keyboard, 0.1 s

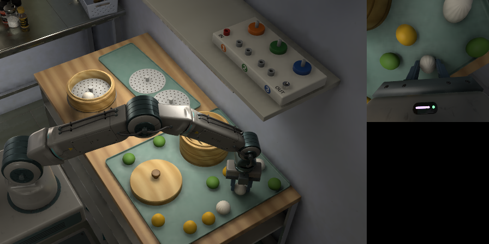R 221 1417 1001, 0 100 1, 100 0 -9, 41. Base. Camera 1442, 1 74 68, 100 -2 0

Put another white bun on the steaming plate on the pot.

> a5 r20 w4 x1
